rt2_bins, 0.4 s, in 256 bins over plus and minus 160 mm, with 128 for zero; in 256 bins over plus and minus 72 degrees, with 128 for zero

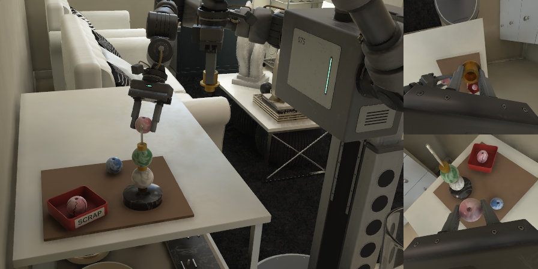R 574 -105 965, 35 45 -82, 79 -62 0, 46. L 456 62 1152, 0 1 -100, 44 90 0, 33. Base. Camera 852 989 1483, -34 -83 -43, -93 36 4

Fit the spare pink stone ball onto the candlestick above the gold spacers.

0 139 164 188 128 128 128 171 128 128 128 128 128 128 202 128 128 128
